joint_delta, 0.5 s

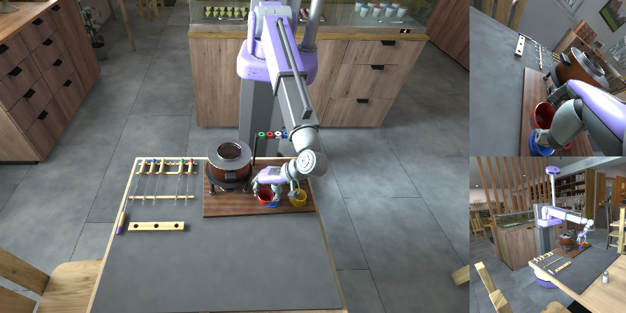R joints -17 78 177 -31 -98 125, 650 76 114, 1 0 -100, -29 -96 0, 45, tips 15 15 122, 24 75 123, 7 74 123, -8 28 65, -16 31 57. Torso joints 697. Base. Camera 1182 55 841, -68 -11 -72, -19 98 3

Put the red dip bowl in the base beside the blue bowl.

R457460406515521542485t501520496i499490499m500490497r500500499l500500501 B500500500
